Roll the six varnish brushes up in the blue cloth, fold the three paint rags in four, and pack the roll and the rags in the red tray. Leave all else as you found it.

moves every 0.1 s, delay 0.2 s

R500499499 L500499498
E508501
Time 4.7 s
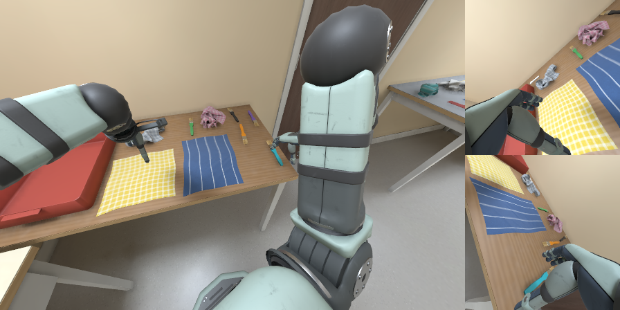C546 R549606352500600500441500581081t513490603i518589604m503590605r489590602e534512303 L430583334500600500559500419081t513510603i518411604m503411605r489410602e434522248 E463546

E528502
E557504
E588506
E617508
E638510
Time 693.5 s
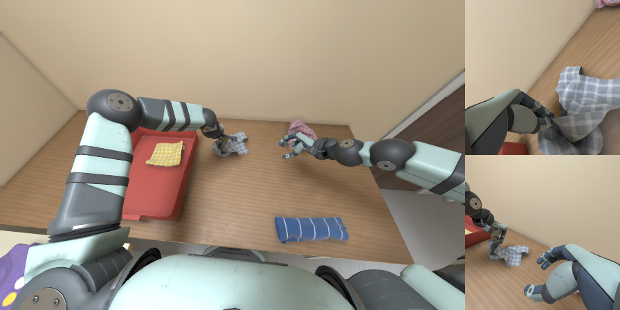C555 R547611332443582505502495600040t512513605i520565606m505566606r492534555e620552255 L486641370500600500493500400000t512466605i520460605m504459607r491464547e441551310 E505555

L500479496500501500500
L500477495500501499500
L501475493500502497500
L502472490500502496500
L503468488500502496500
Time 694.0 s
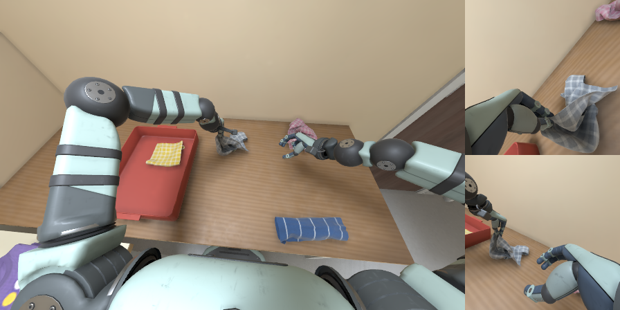C555 R547611332443582505502495600040t512513605i520565606m505566606r492534555e620552255 L487630368501600500491500400000t512466605i520460605m504459607r491464547e439543307 E505555

L503466486500502496500e486485490
Re501503501 L504465484500501495500
L504464484499501495500
L504464484499502496500
L505466484500502496500
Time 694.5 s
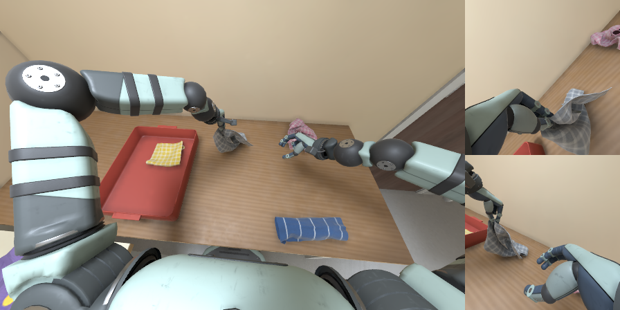C555 R547611332443582505502495600040t512513605i520565606m505566606r492534555e620553255 L490612361510600500488501401000t512466605i520460605m504459607r491464547e431534302 E505555

L504468484500501495500
L503468484500501496500
L503469484499501496500
L504470485499501496500
L503472485500501496500
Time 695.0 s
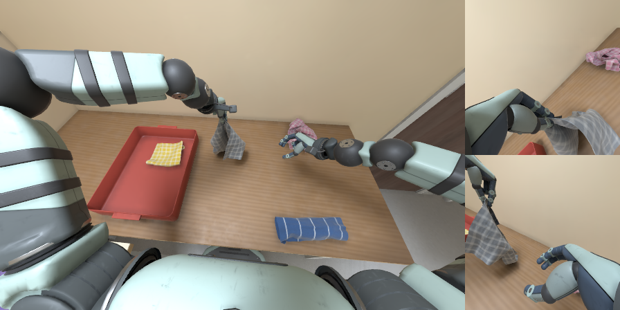C555 R547611332443582505502495600040t512513605i520565606m505566606r492534555e621553255 L492594353517598499485502401000t512466605i520460605m504459607r491464547e426525294 E505555

L503473485500501496500
L503474485500501496500
L503474486500501496500
L503476486500501496500
L503477486499501497500e495497493
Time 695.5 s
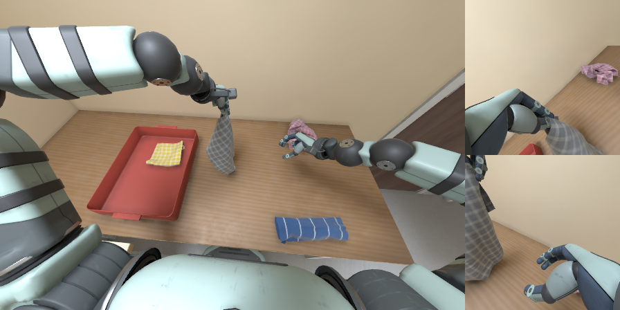C555 R547611332443582505502495600040t512513605i520565606m505566606r492534555e621553255 L495579345525597498484502401000t512466605i520460605m504459607r491464547e422520286 E505555

L502479487499500497500
L502481488500500497500
L501488492
hold
hold
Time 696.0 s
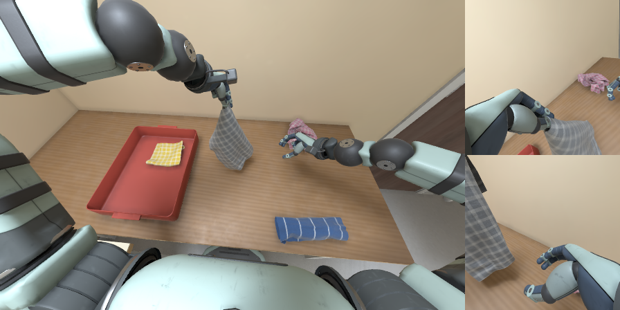C555 R547611332443582505502495600040t512513605i520565606m505566606r492534555e621553255 L497567339530595498483503401000t512466605i520460605m504459607r491464547e419517281 E505555

hold
hold
hold
hold
hold
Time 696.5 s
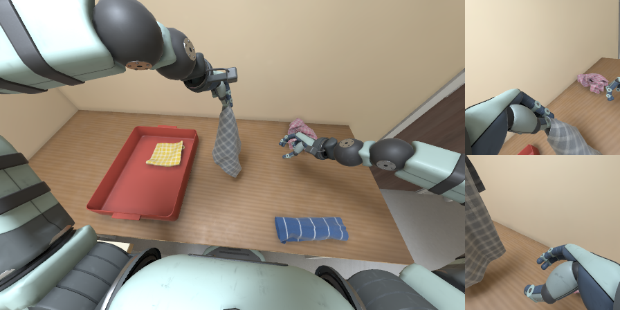C555 R547611332443582505502495600040t512513605i520565606m505566606r492534555e620553255 L497567339530595497483503401000t512466605i520460605m504459607r491464547e419516281 E505555

hold
hold
hold
hold
hold
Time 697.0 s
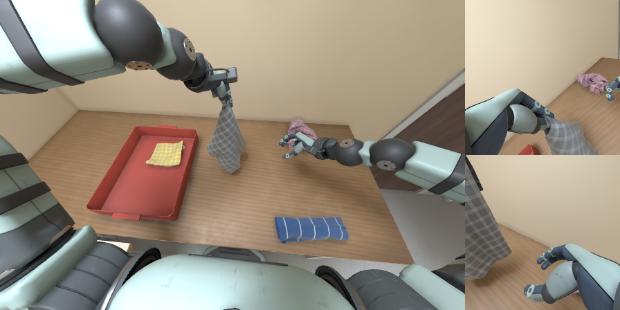C555 R547611332443582505502495600040t512513605i520565606m505566606r492534555e620553255 L497567339530595497483503401000t512466605i520460605m504459607r491464547e419516281 E505555

hold
hold
hold
hold
hold
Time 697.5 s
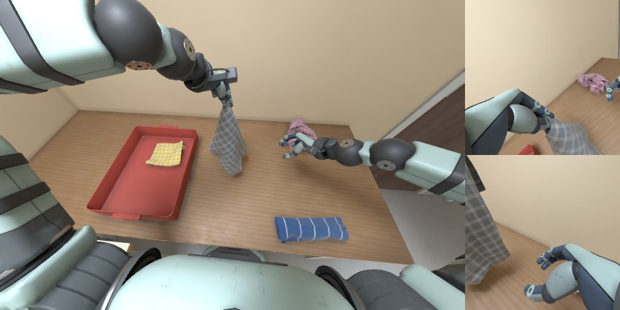C555 R547611332443582505502495600040t512513605i520565606m505566606r492534555e620553255 L497567339530595497483503401000t512466605i520460605m504459607r491464547e419516281 E505555

hold
hold
hold
hold
hold
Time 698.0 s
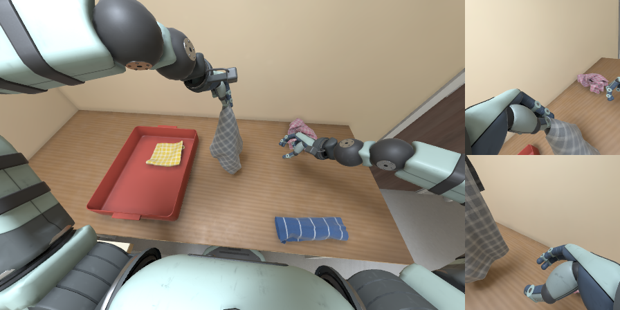C555 R547611332443582505502495600040t512513605i520565606m505566606r492534555e620553255 L497567339530595497483503401000t512466605i520460605m504459607r491464547e419516281 E505555

hold
hold
hold
hold
hold
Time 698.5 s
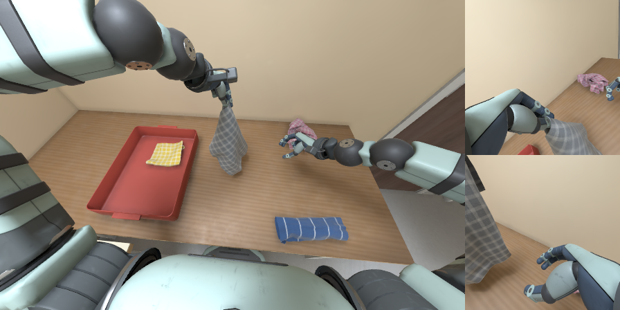C555 R547611332443582505502495600040t512513605i520565606m505566606r492534555e620553255 L497567339530595497483503401000t512466605i520460605m504459607r491464547e419516281 E505555

hold
hold
hold
hold
hold
